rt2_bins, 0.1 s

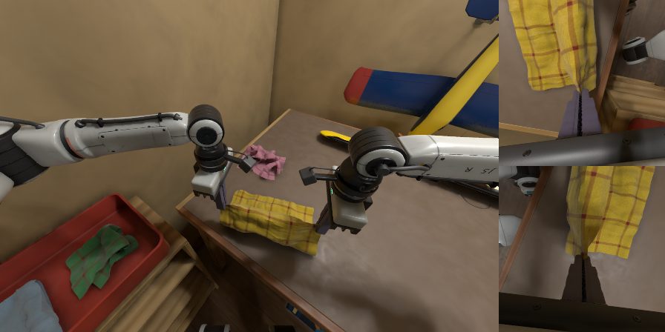R 345 -188 884, 0 0 -100, 97 -25 0, 2. L 416 82 884, -1 1 -100, -97 25 1, 3. Base. Head 0 45. Camera 151 0 1306, 71 0 -71, 0 -100 0

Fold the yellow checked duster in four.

0 136 126 124 128 128 128 249 136 126 124 128 128 128 246 128 128 128 128 128
